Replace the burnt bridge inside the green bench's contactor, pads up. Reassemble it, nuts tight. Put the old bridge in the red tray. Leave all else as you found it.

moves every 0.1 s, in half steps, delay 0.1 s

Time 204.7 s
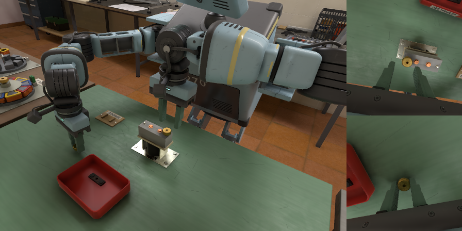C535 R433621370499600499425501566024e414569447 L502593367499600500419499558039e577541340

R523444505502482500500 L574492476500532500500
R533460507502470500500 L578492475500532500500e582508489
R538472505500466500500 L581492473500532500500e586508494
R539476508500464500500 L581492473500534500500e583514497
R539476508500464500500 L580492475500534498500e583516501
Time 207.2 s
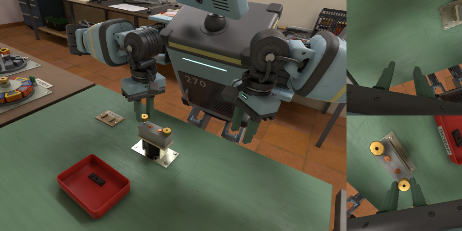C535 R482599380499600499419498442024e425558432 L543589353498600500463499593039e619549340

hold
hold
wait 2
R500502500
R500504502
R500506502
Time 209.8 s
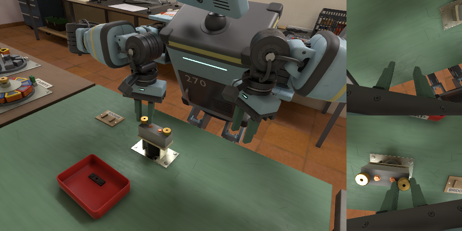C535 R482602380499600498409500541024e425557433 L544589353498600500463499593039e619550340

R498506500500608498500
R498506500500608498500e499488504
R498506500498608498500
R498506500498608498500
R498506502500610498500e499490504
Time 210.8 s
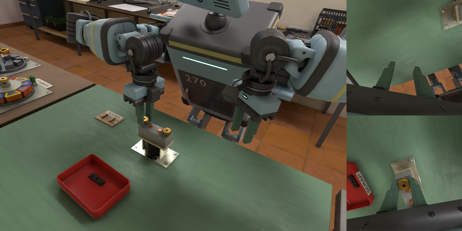C535 R483602379499600499578501562024e425550434 L544589353499600500463499593039e619550340

R497506504500608498500e501486504
R499504504500608498500
R499504504500608498500
R499504504500608498500e503482505
R499504504500606498500
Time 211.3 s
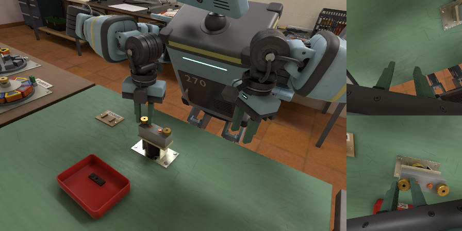C535 R482602379499600498594501465024e426545435 L544589353498600500463499593039e619550340

R501504504501606496500
R501504504499608496500e503480506
R502504502499608496500
R502504502498608498500
R502504502498608498500e507478505
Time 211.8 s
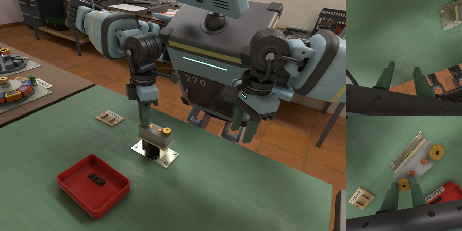C535 R482602380499600499519499402024e427540436 L544589353498600500463499593039e619549340

R502504502499600496500
R502502500498562498500
hold
hold
R502502500500500500500
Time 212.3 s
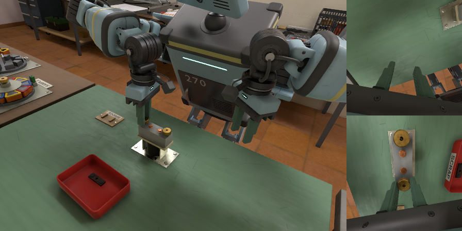C535 R482602380499600499462498407024e428537437 L544589353499600500463499593039e619550340

hold
R500500500
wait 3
R502502500500454500511
R502502500500408500500
R502502500500392502500e492520497
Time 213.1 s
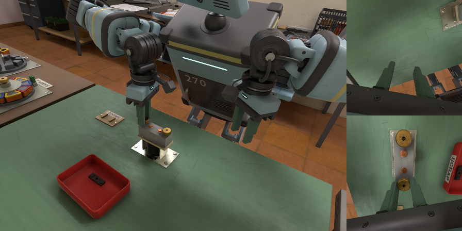C535 R482602380499600499485499401033e427540436 L544589353498600500463499593039e619550340

R500500500500392502500
R500500500502394502500
R500500500502394502500e497516495
R500500500500392502500
R500500500500390502500
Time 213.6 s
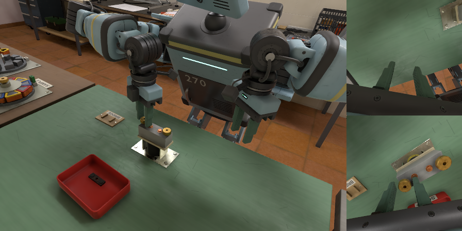C535 R482602380499600499577500436035e426545435 L544589353498600500463499593039e619550340

R500500500502392502500e497518495
R500498500502392502500
R500500500500392502500e501510496
R500502500500392502500
R500500500502392502500
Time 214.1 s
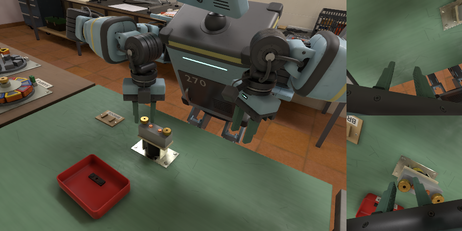C535 R482602380499600498595501532035e425550434 L544589353499600500463499593039e619550339

R500500500502392502500e499514496
R500500500500392502500
R500500500500392502500
R500502500502392502500e501512496
R500500500502392502500
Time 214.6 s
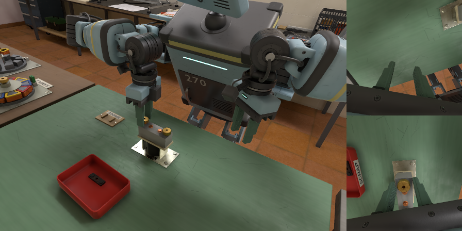C535 R482602380499600498521502598035e425554433 L544589353498600500463499593039e619550340

R500500500502392502500
R500500500500392502500e501512496
R500502500500392500500
R500500500502394502500e498508500
R500500500502392502500
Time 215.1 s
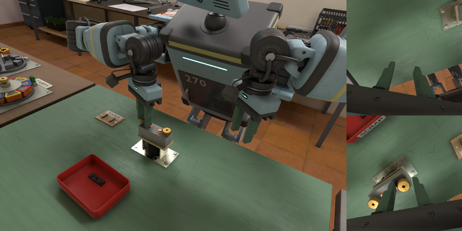C535 R482602380499600499428501569035e425557433 L544589353498600500463499593039e619550340

R502500500502390502500
R500502500500392500500e500510498
R500500500500394500500
R500500500500392502500
R500500500500406502484e500502500
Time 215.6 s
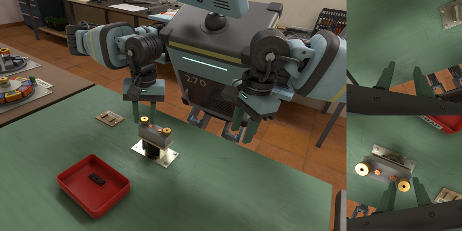C535 R482602380499600499404499474035e425561432 L544589353498600500463499593039e619549340

R500500500500484500500
R500500500500566500500
R500500500500602498500
R500500500498608498500e500490502
R500500500498608498492
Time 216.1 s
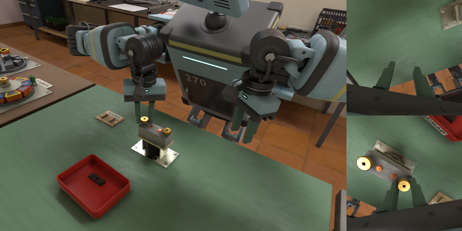C535 R482602380499600499400499500025e425559432 L544589353498600500463499593039e619549340

R500500500500608498500
R500500500500610498500e500486502
R498500500498612498500
R498500500498610498500
R498500500498608498500e497486508
